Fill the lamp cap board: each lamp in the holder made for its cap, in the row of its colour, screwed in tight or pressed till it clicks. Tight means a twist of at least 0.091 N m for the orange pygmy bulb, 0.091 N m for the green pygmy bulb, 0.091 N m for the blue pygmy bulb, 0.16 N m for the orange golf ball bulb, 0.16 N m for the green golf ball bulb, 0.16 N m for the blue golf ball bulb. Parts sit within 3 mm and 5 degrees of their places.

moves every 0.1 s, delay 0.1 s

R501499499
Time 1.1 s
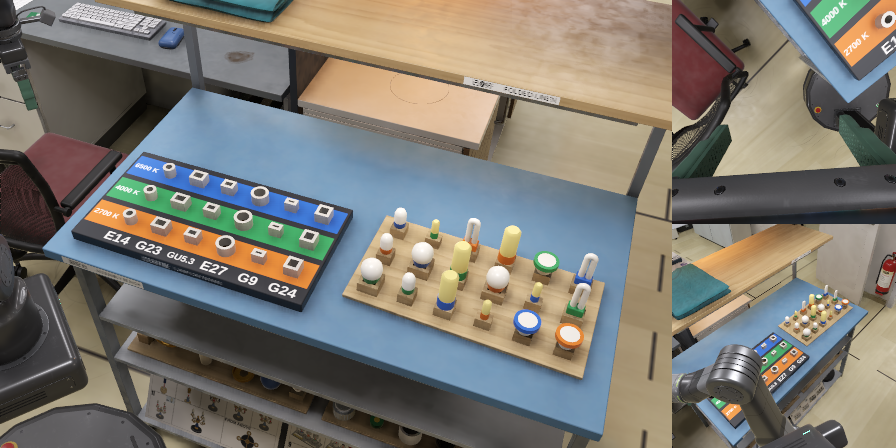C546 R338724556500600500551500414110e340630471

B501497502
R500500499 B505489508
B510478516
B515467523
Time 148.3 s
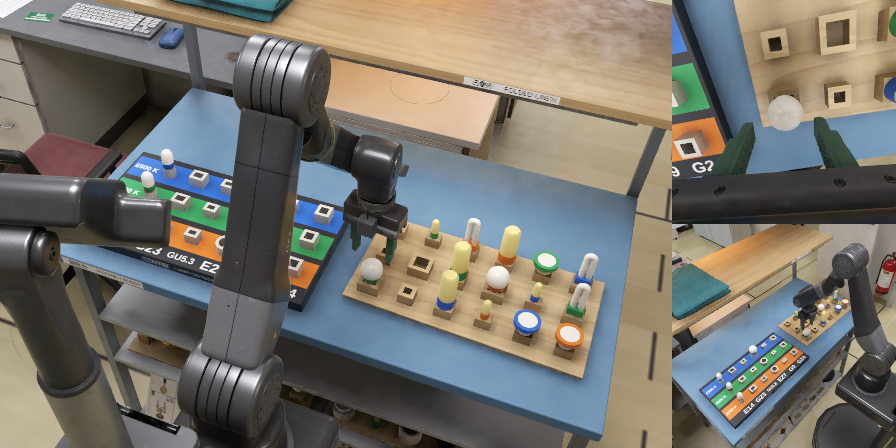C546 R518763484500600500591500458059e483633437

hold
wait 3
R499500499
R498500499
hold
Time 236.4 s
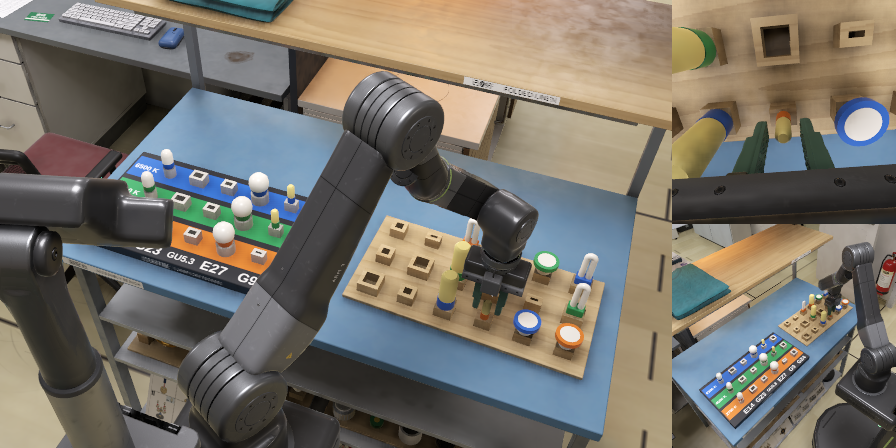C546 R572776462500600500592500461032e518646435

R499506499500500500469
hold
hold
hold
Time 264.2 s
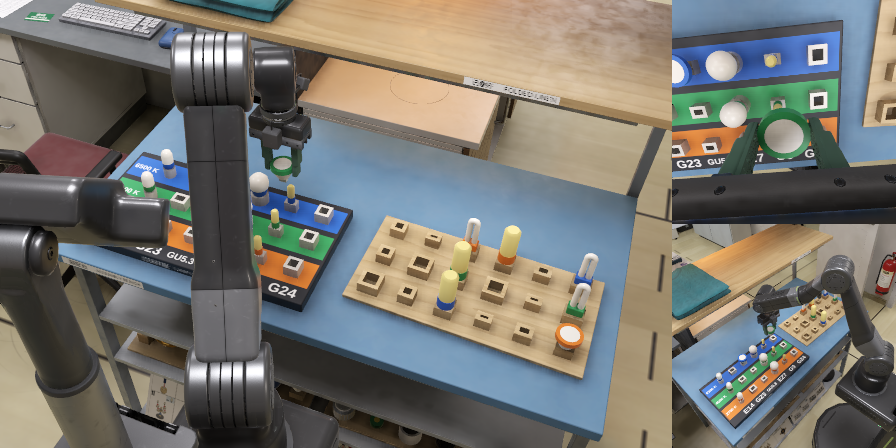C546 R466743522501600500593499464049e456635445

R442512513
R444514512
R452514510500499501500
R463512508
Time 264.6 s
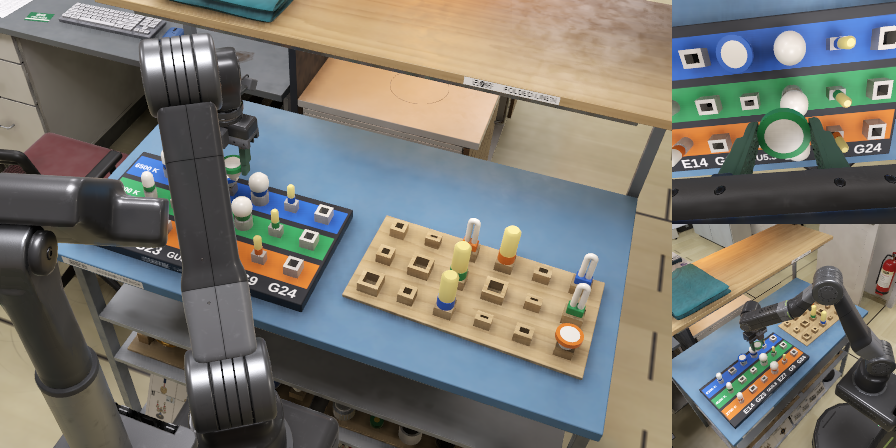C546 R441749527501600500593499464049e445641450

R476508505
R486504502
R494502500
R499500499
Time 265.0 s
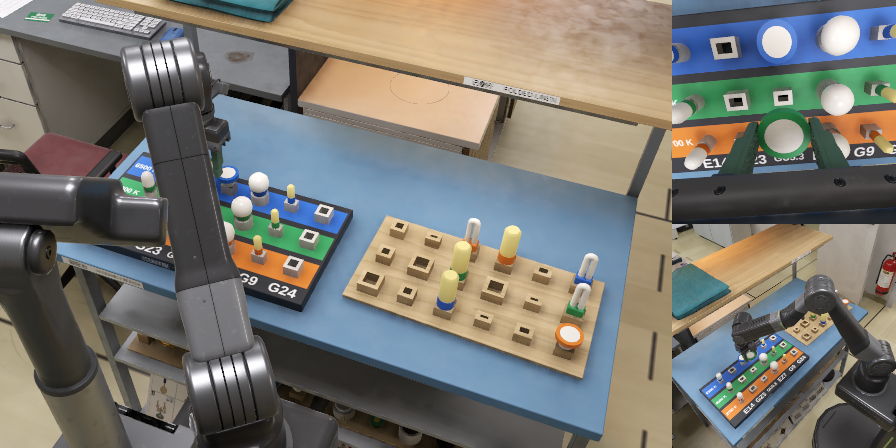C546 R431752530500600499594500465049e441643452

hold
hold
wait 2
R502499498
R503499498
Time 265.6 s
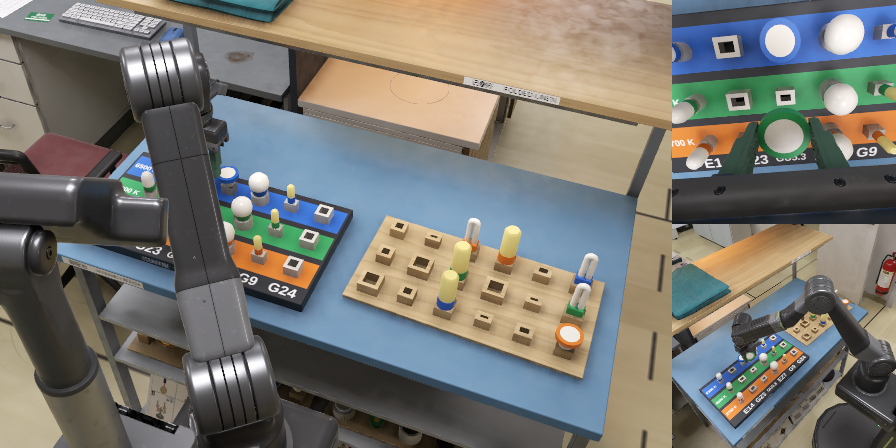C546 R431752530500600500594500465049e441644452

hold
hold
R500507498
R500516498
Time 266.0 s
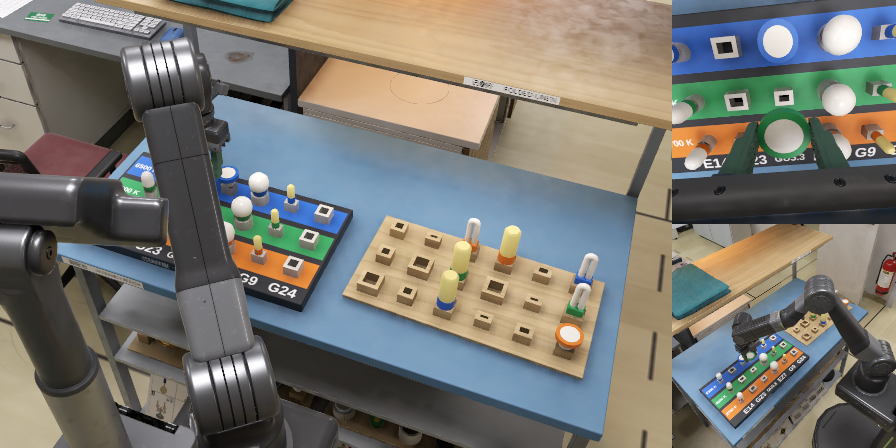C546 R431752529500600500594500465049e441643452

R501525499
R501528499501500500500
R500526499
R500520499
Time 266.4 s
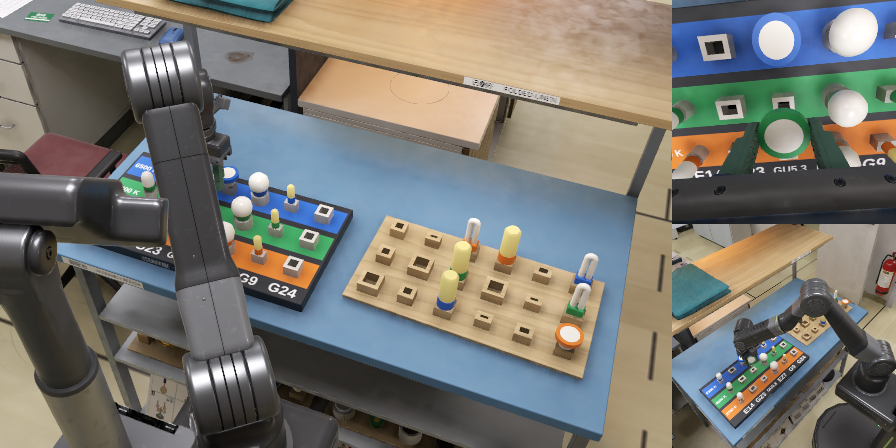C546 R431764529500600500594500465049e439648457

R501513499
R501509498
R500507498
R500507499
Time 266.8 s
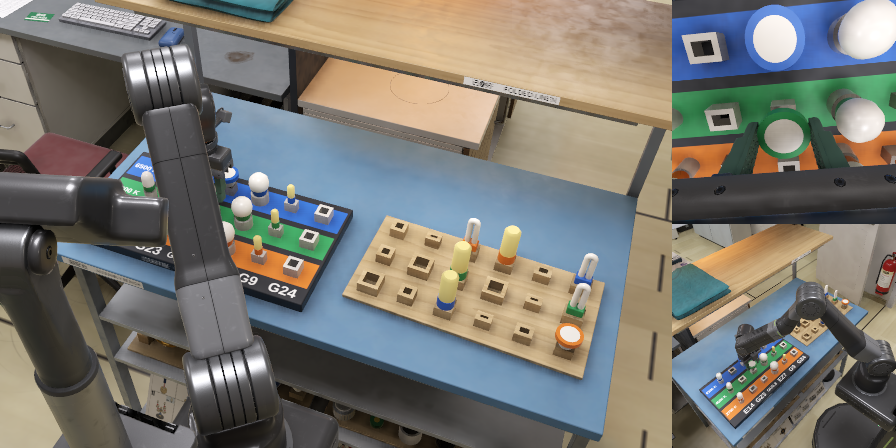C546 R431770529500600500594500465049e439650459

R501507499
R501508499
R501510499
R500511499
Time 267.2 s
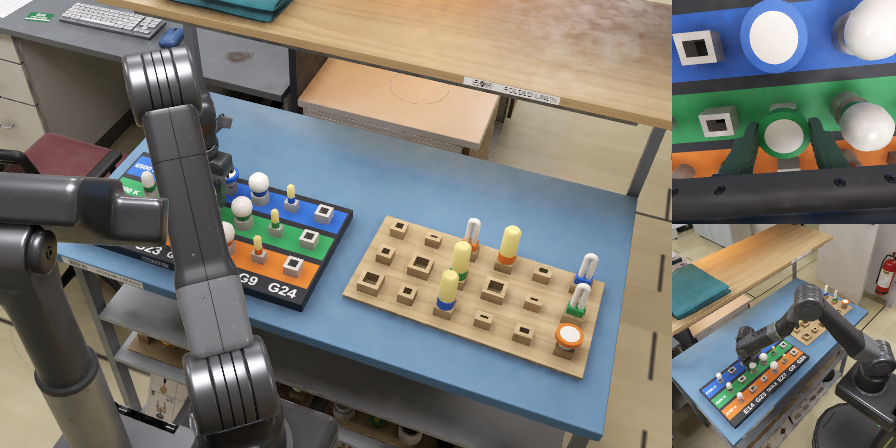C546 R431773529500600500594500465049e438652461

R500505499
R501498498
R501496498
hold
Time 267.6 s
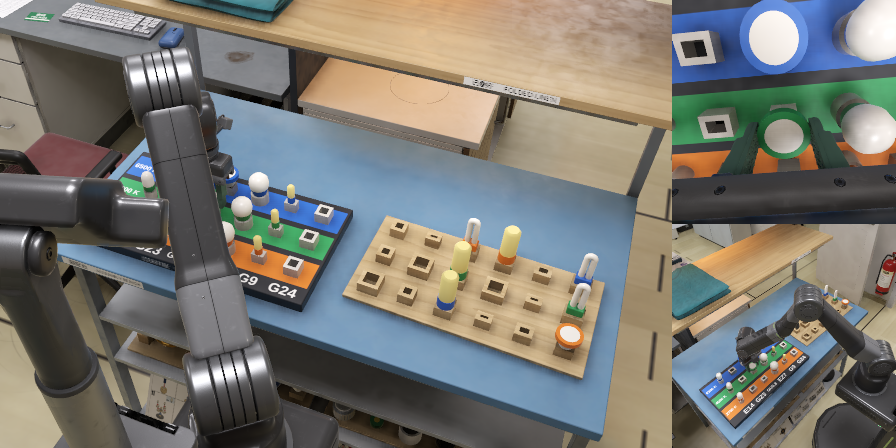C546 R431773530500600500594500465049e438652461

hold
R500496498500500500515
hold
hold
hold
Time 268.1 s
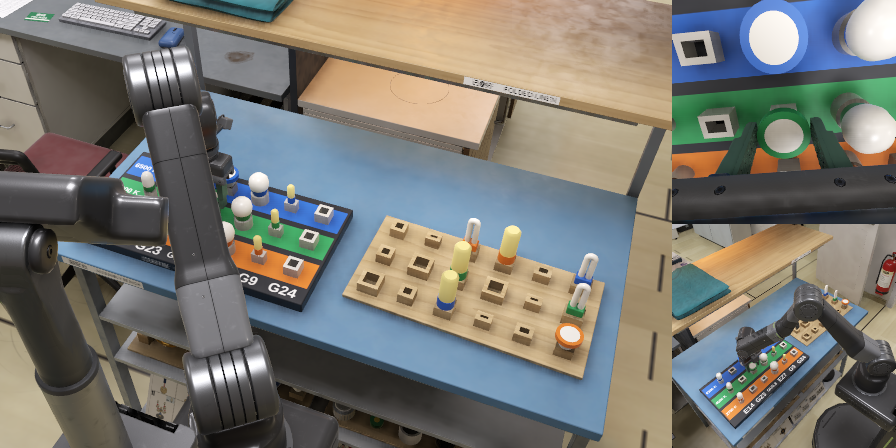C546 R431773529500600501594500465063e438652460

R501494500
R501484499
R504472497
R508463495
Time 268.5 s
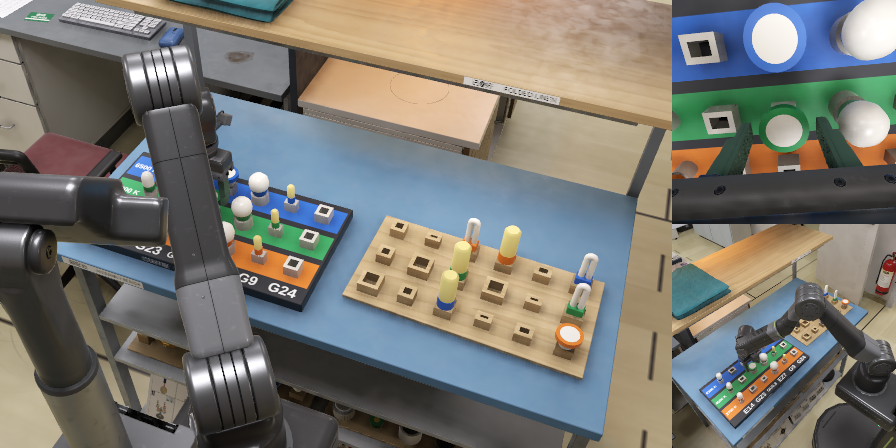C546 R432768529500600500594500465064e440648457

R522466488
R540476479
R553485473
R557491471
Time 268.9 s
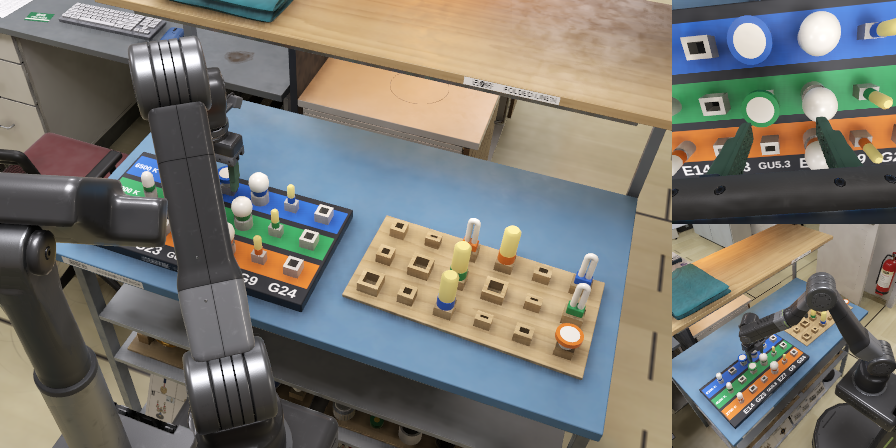C546 R444756523500600501594501465064e449639449

R557494471
R557497471499501499500
R557498470
R557499470
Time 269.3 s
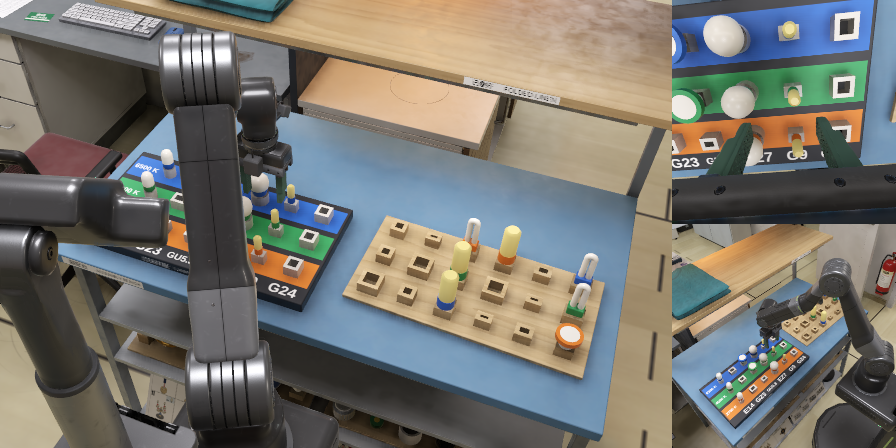C546 R466754513500600500593500464064e458634443

R557499471
R557499471
R557499471500501500500
R557500471
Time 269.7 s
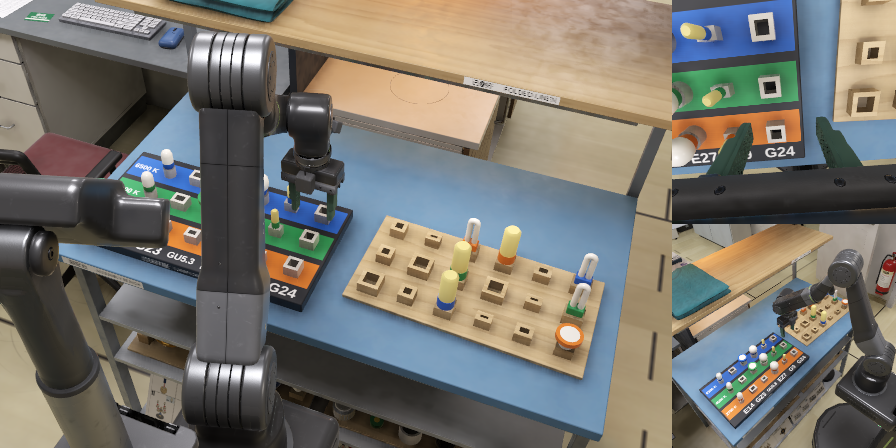C546 R491753501500600500593500464064e469631438

R557500471
R557499471
R557499471
R557499471
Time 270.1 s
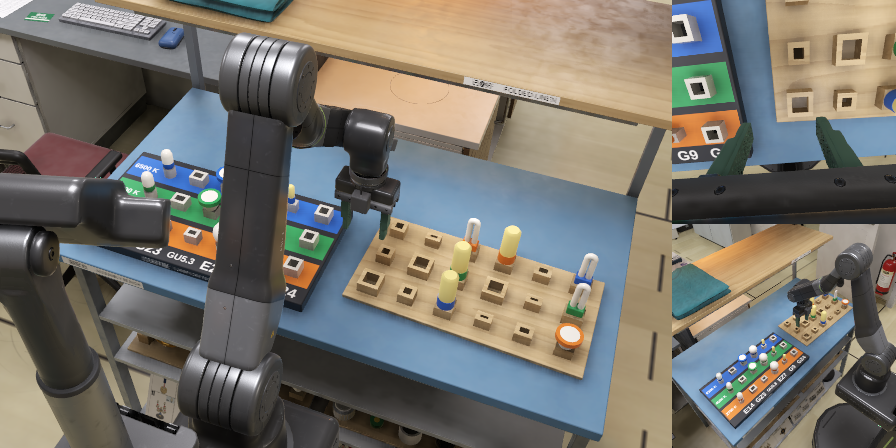C546 R517754489499600500593501463064e481630434

R557500471500501499500
R557500471
R557499472
R557499472
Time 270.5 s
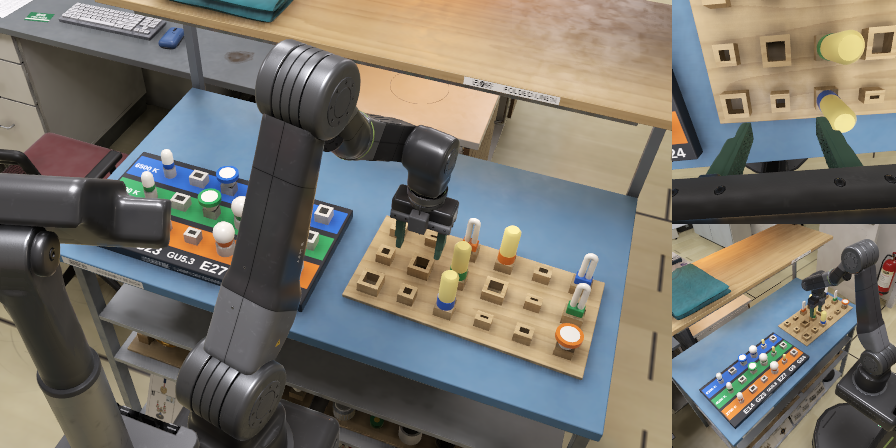C546 R542754477499600500593501463064e493632431

R557500472
R557501471
R557501471
R556502471500501499500
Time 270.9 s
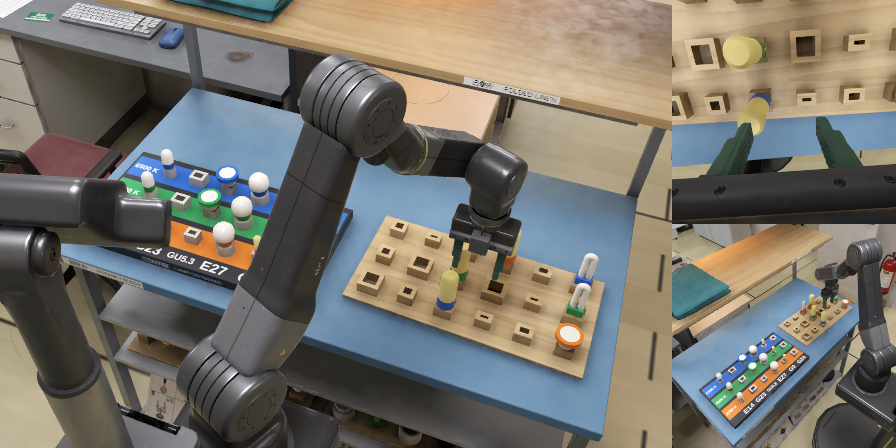C546 R567754465499600500593501463064e507636428

R556504472
R556505472
R551505474
R541504478
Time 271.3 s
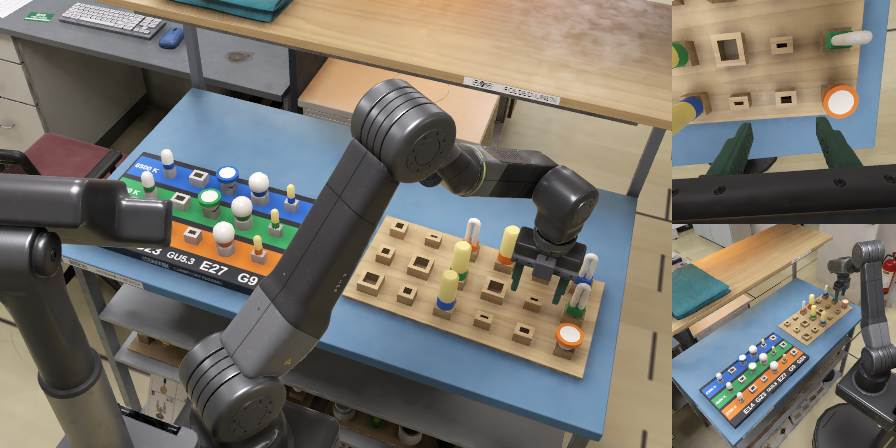C546 R596756452499600500592501462064e526646425

R529503484
R518502490
R509500495500501499500
hold
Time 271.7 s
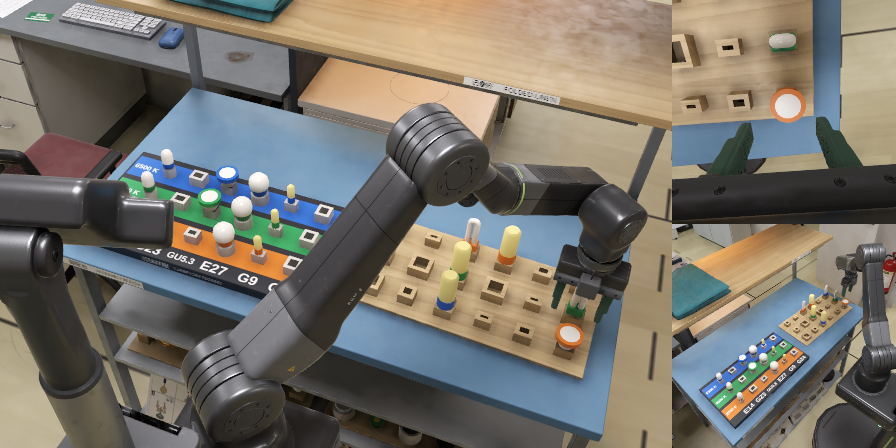C546 R607758447499600500592501462064e531650424

R499499499
hold
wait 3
R498499501
R497499501
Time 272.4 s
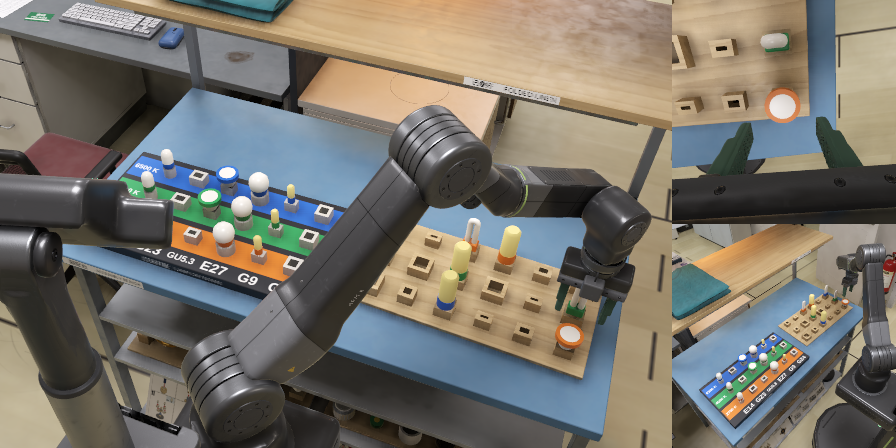C546 R608758446500600500592500461064e532651423

hold
hold
R499509499
R499521499
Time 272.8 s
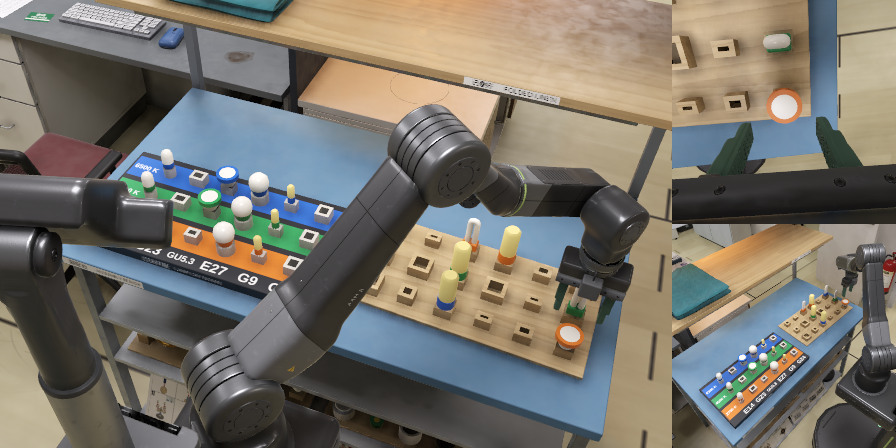C546 R608758447500600500592500461064e532650424

R499531499
R499535499
R498531499
R498522500
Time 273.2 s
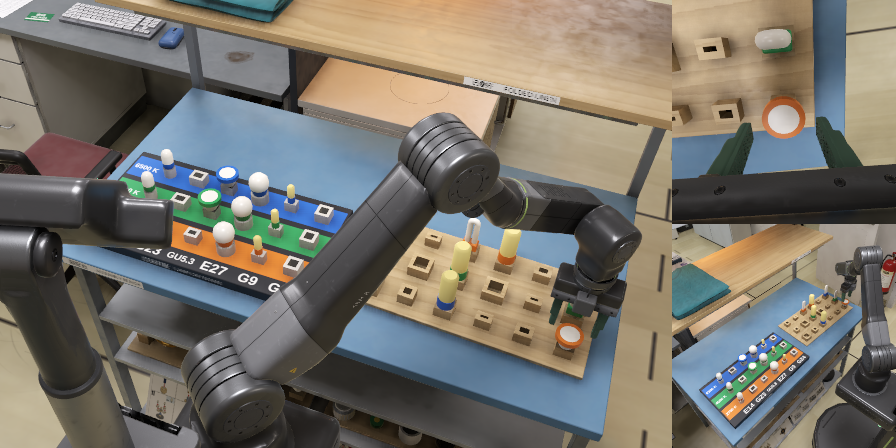C546 R608770446500600500592500461064e536656426

R499512500
R499505500500500500460
R499501499500500500460
R499500499500500500460
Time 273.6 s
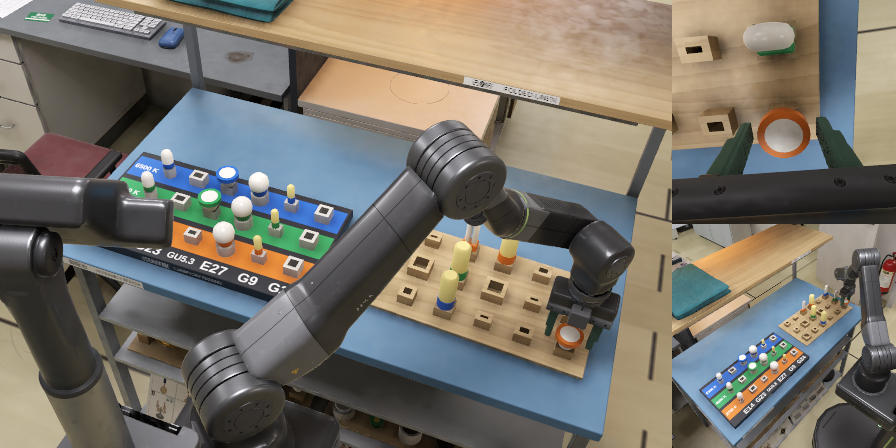C546 R608777447500600500592500461064e539659427

hold
R499499500500500499460
R498499500500500499490
R498497500500500500490
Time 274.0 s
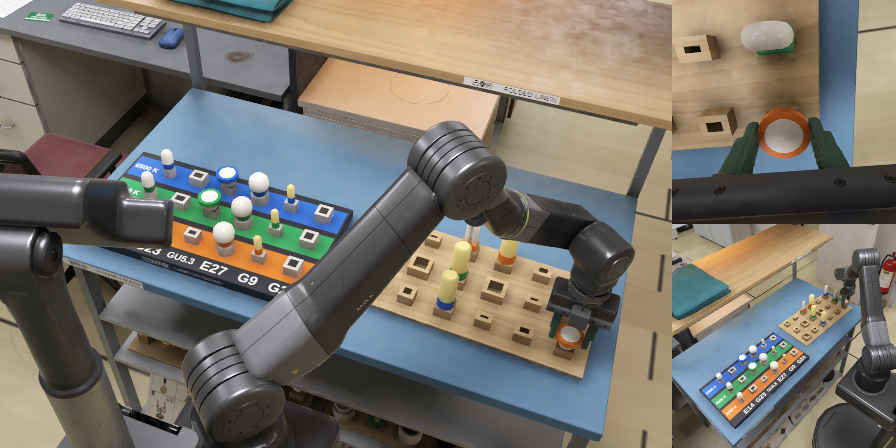C546 R608777447500600500592500461049e538659427

R499488499500500500490
R499476499
R497463500
R492456502
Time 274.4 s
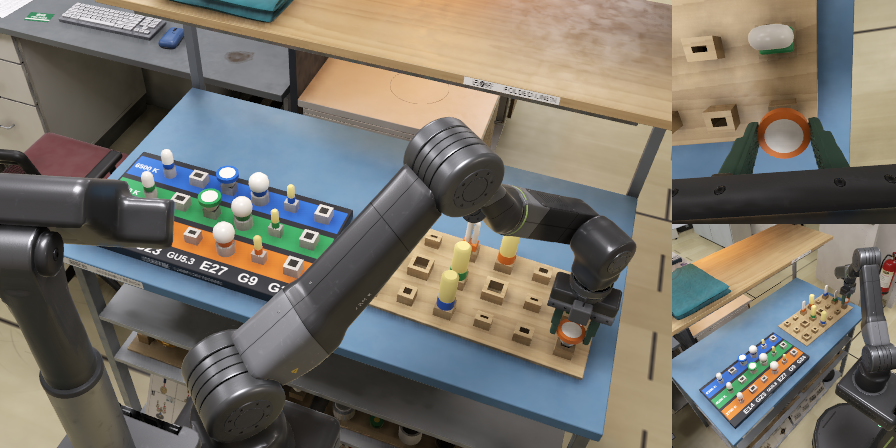C546 R608772447500600500592500461049e537657426

R476456508
R458462515
R445472520500499501500
R441481521500499501500
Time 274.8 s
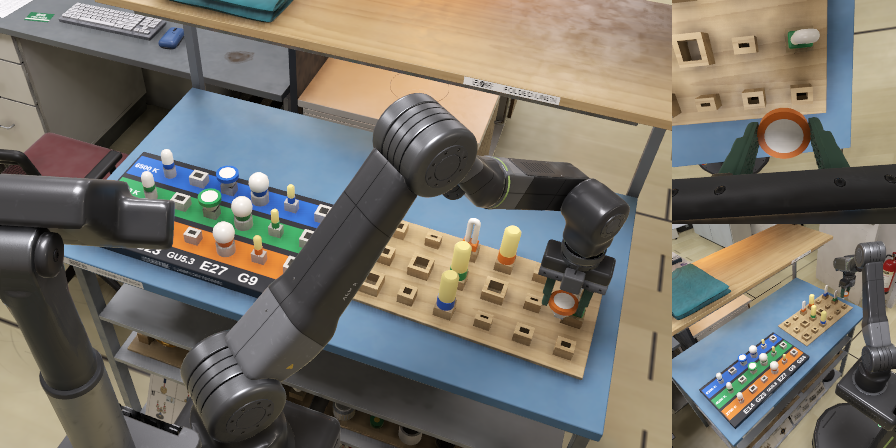C546 R595753451501600500592499461049e520641424

R440489521
R439493522
R438496522
R438498522500499500500
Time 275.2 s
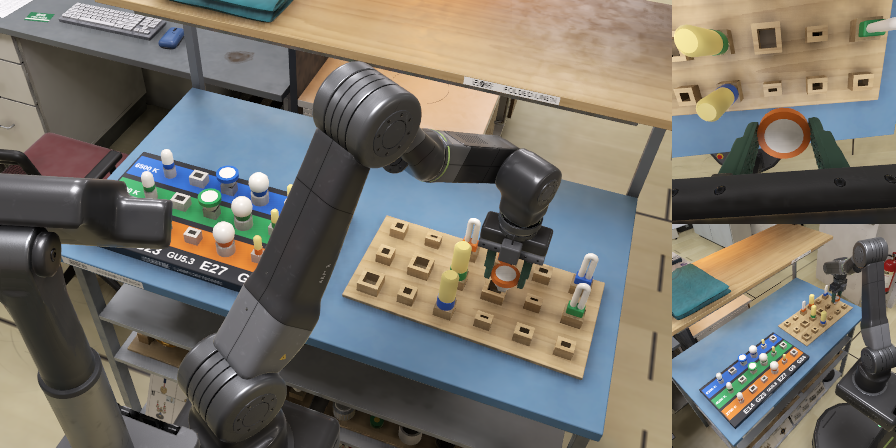C546 R572749459500600500592500462049e507634424

R438499522
R438499522
R438500522
R438500522
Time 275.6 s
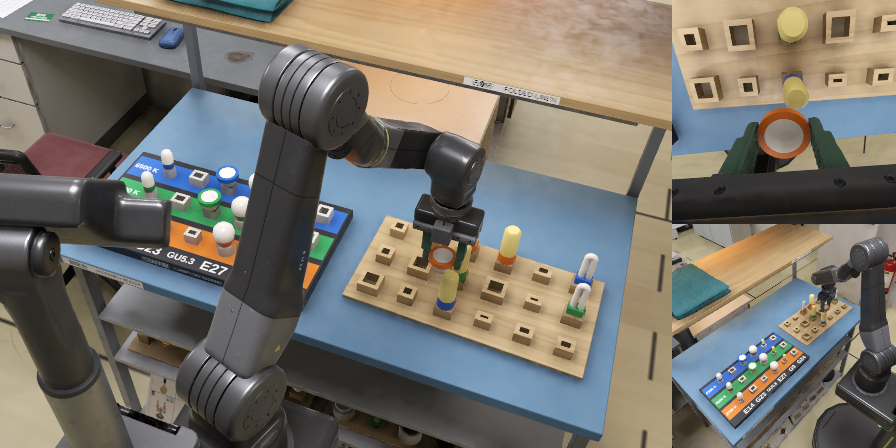C546 R545749468501600500593499462049e491628424

R439499523
R439499522500499501500
R439500522
R439500523
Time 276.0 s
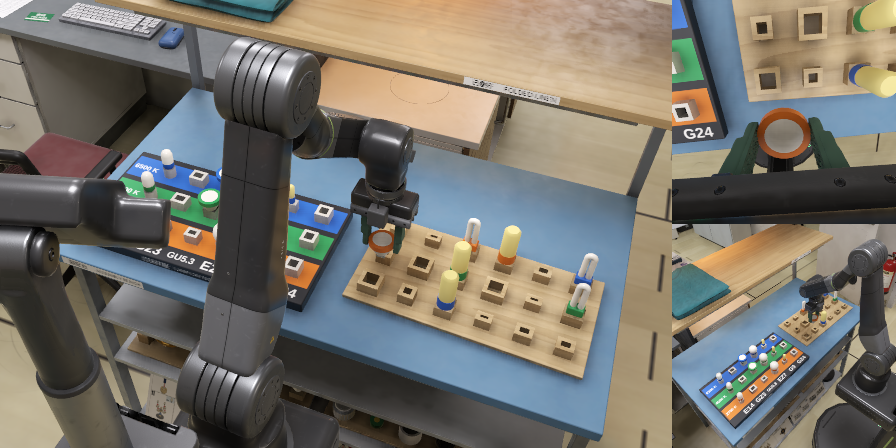C546 R518749478501600499593499463049e479626424

R439500523
R439499523
R439499523501499501500
R439500523
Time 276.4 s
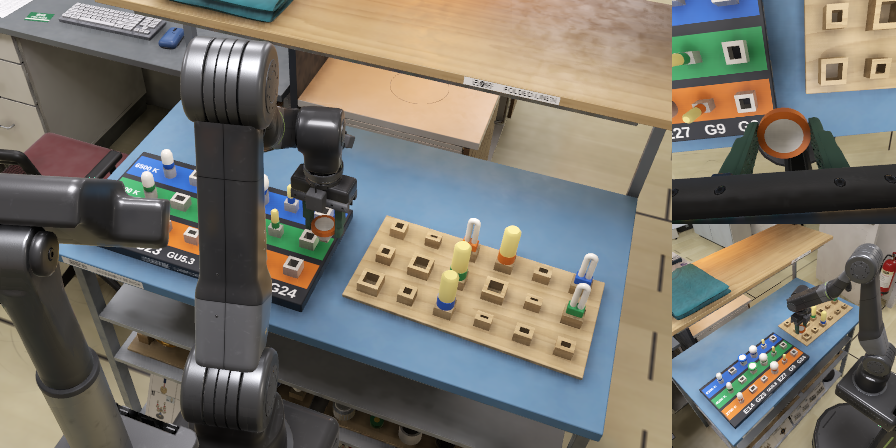C546 R491749487501600499593499463049e468625425

R439500523
R439501523
R439502523
R439503523
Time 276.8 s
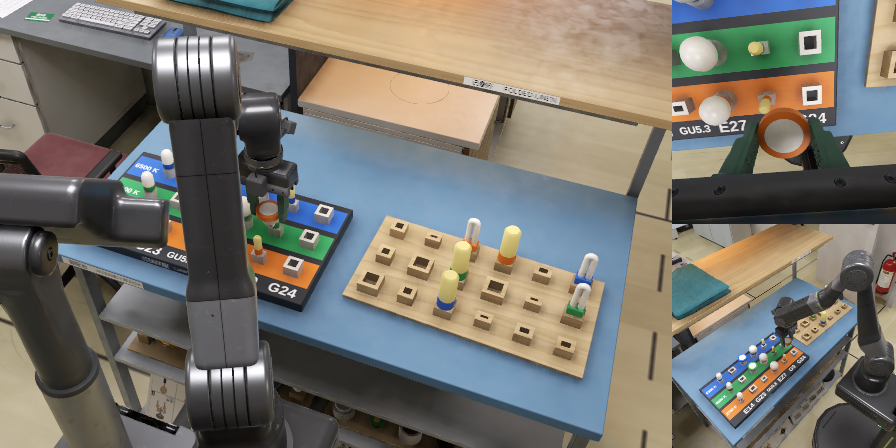C546 R461749497501600500593499464049e455628430

R439503523
R441504522500499501500
R449505519
R460505516
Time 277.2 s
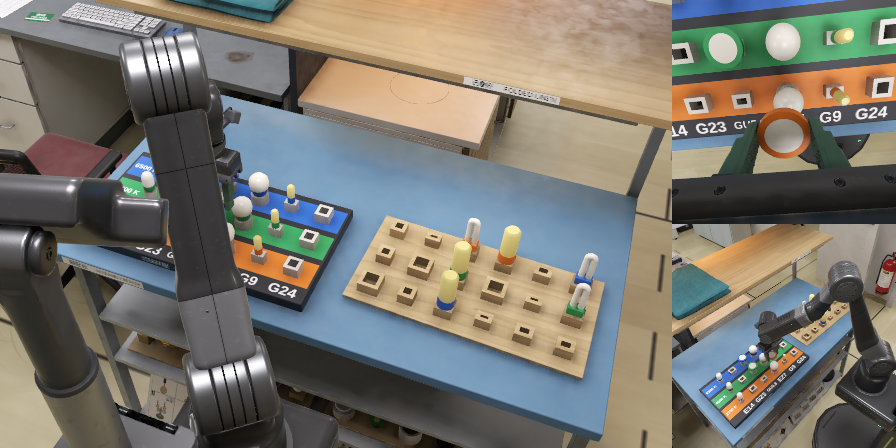C546 R437750505501600500593499464049e446632436

R474503510
R485501506
R493500502
hold
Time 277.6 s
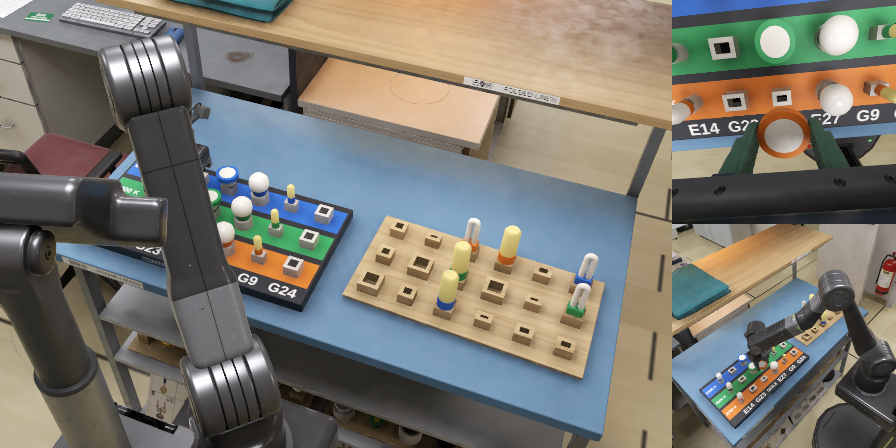C546 R424752510500600500594500465049e440635440

hold
hold
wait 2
R502499498
R503499498
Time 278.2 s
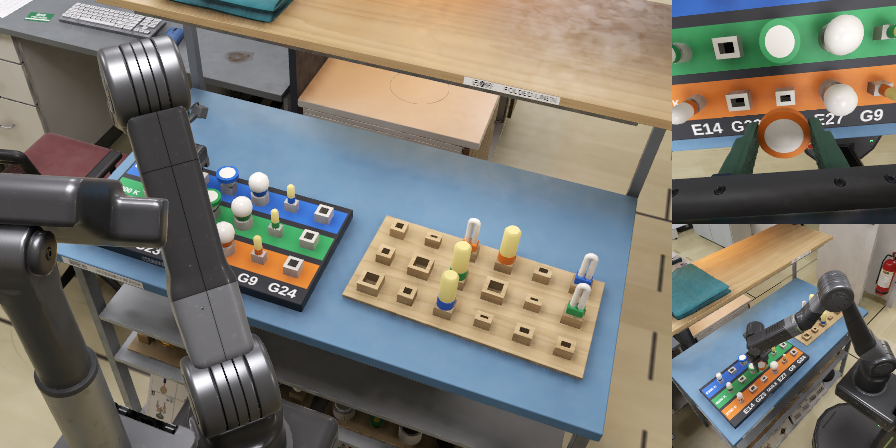C546 R424752510500600500594500465049e439636440

hold
hold
hold
R500507499
R500516499
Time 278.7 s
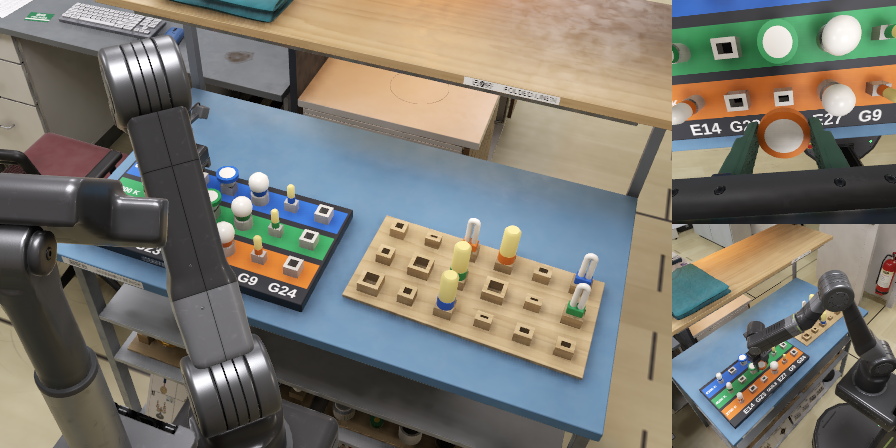C546 R424753510500600500594500465049e440635440

R500525499
R501529499
R501526498
R501520498
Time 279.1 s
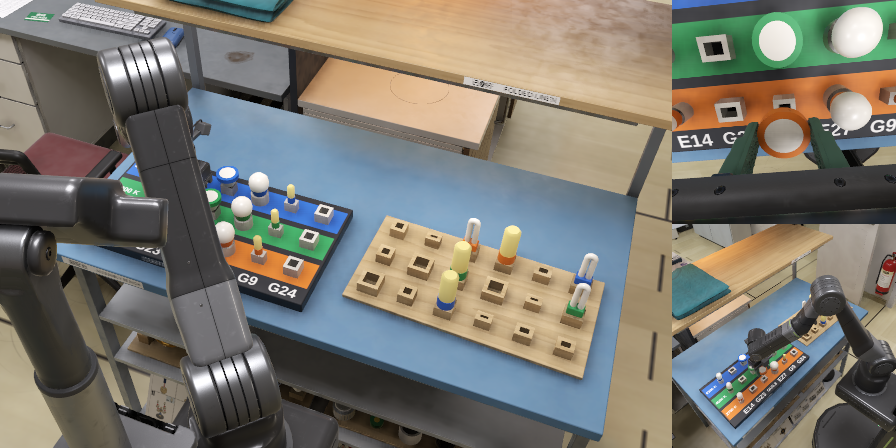C546 R424765510500600500594500465049e436641446

R501513499
R501509499
R501507499
R500507499
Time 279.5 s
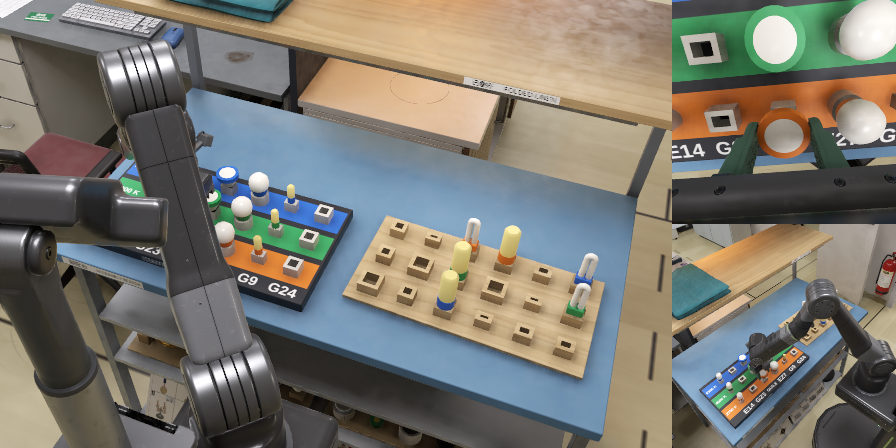C546 R424770510500600500594500465049e435643449

R500507499
R501508499
R501510499
R501511499
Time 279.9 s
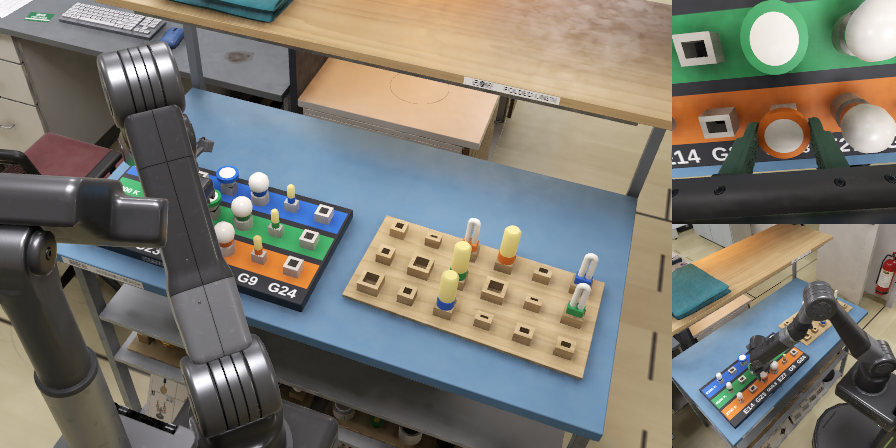C546 R424773510500600500594500465049e434644451

R501506499
R501498499
R501497499
hold
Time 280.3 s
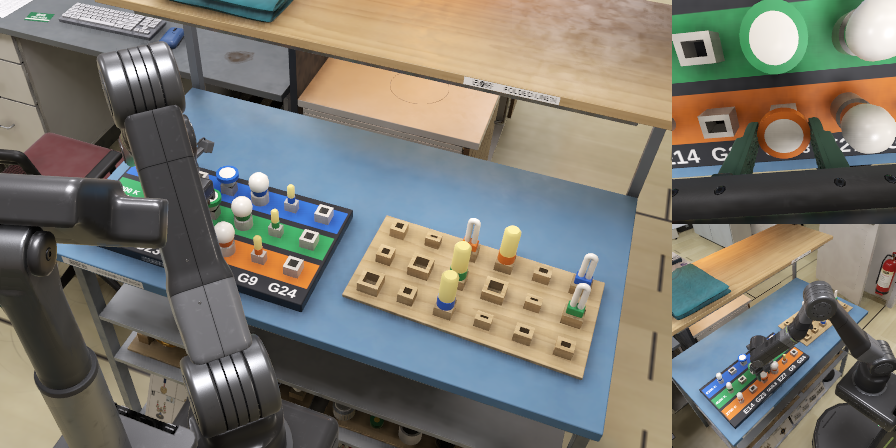C546 R424773510500600500594500465049e434644450

hold
R501497499500500500515
hold
hold
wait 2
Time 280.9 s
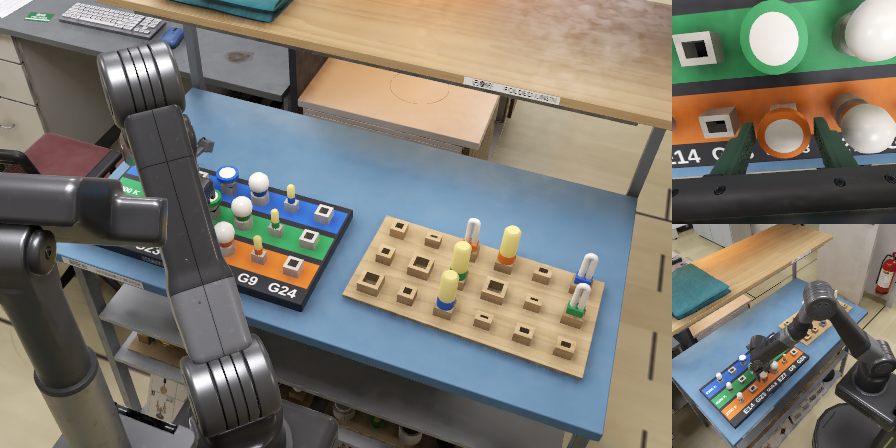C546 R424773510500600500594500465064e435644450

hold
R500494499
R500484499
R503472498
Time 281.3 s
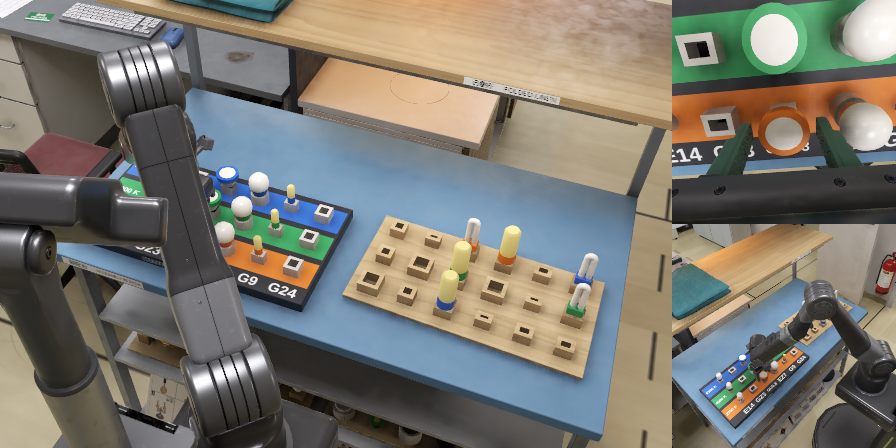C546 R424771511500600500594500465064e435644450

R509463497
R522462495500500500477
R540467493
R553477491
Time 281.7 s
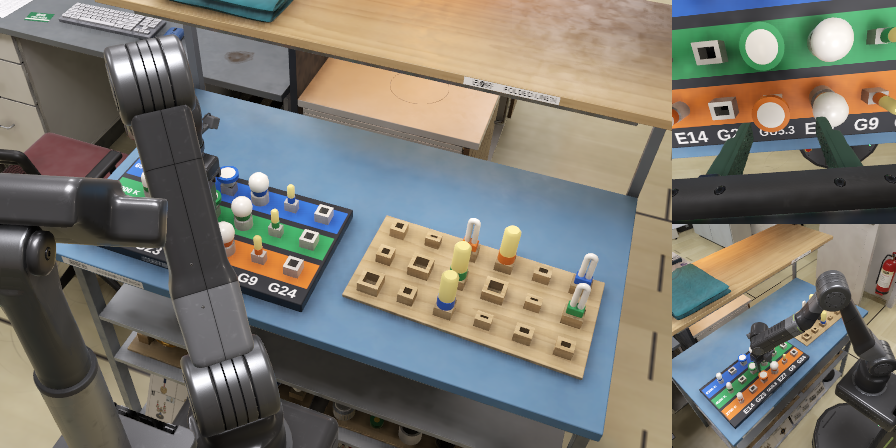C546 R431756509500600500594500465064e441637442

R559489490
R561497490500501499500
R561499490
R561499489
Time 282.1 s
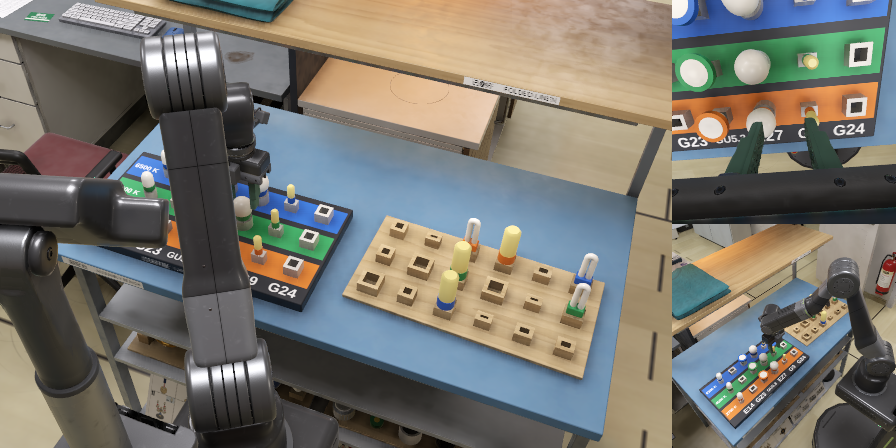C546 R457752506499600500593501464041e453631437

R561500490
R561500490
R561500490
R561499490
